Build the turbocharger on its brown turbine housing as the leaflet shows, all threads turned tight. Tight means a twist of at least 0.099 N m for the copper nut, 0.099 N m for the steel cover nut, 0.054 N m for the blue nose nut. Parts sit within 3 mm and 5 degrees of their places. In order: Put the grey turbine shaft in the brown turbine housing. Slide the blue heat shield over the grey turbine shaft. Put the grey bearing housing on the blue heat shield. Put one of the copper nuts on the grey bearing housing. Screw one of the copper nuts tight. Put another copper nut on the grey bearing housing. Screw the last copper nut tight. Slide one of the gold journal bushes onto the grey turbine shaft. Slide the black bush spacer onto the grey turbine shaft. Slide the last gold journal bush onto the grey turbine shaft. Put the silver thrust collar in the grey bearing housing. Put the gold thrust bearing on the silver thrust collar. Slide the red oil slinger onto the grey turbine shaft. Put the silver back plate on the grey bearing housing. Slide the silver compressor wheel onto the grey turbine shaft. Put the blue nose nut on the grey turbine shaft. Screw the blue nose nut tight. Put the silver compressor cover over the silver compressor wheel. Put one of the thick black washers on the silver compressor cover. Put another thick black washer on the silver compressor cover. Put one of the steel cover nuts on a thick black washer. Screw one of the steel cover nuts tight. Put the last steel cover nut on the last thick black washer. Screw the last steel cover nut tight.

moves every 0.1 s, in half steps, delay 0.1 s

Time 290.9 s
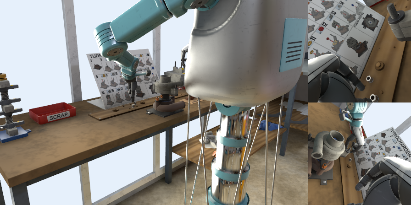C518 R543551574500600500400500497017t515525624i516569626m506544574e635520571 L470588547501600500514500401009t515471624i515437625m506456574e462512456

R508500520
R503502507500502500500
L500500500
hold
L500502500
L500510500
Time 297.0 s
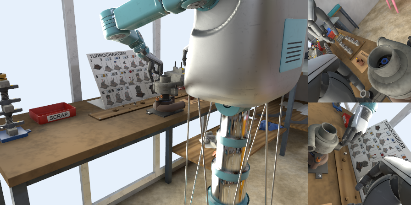C518 R545551577500600500400500502017t515525624i516569626m506544574e638519571 L499564550500600500415500447008t515470624i515437626m507457564e464499472

Lm500500503
Lm500500502
L500494500
L500482500t500501500m500500502
L500474500500494500500m500500502
L502478498500484500500m500500502
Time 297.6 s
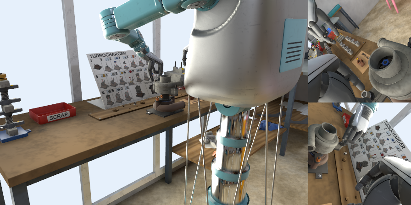C518 R545551577500600500400500502017t515525624i516569626m506544574e638519571 L499562550500600500415500447008t515470624i515436626m507457570e463499472

L503488495500478498500m499500502
L503496495500476498500m499500502
L501510496500480500500
L503528497500490500500m500499502
L503530503
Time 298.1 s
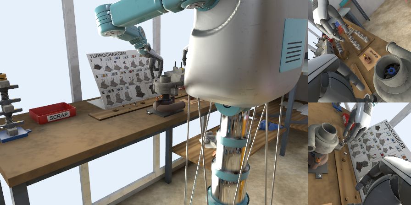C518 R545551577500600500400500502017t515525624i516569626m506544574e638519571 L499560549500600500426500433009t515470624i515436626m506457573e460496468

L501518516
L501504523e512496521
L502500521
L504498517500500500500
L509500514t501496499
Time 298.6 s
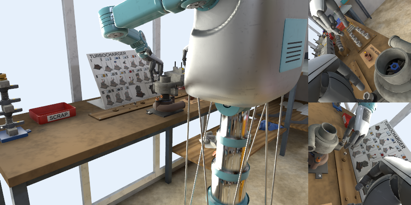C518 R544551577500600500400500502017t515525624i516569626m506544574e638518571 L499564553500600500427500432013t515474625i515436626m506456574e463498472

L514500511t501494499
L518500504
L519500496t503492499
L519500490t505491499
L520492492t508490499
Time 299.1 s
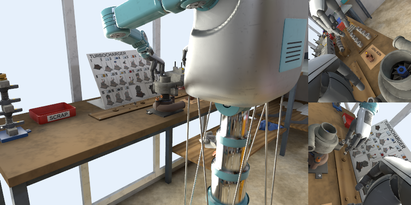C518 R544551577500600500400500502017t515525624i516569626m506544574e638519571 L501564555500600500427500432014t510475625i515436626m506456574e464498474

L524480501t511490499
L516472503t513489498
L491476492t513493499
L469488481t501502500
L472504469t497505501
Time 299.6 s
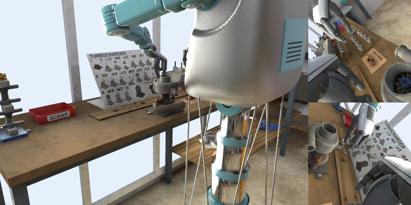C518 R545551577500600500400500502017t515525624i516569626m506544574e638519571 L503559554500600500427500432003t519464623i515436626m506456574e463496473

L486516470t496506501
L499526484t497504501
L504526501
L501514516
L499504522
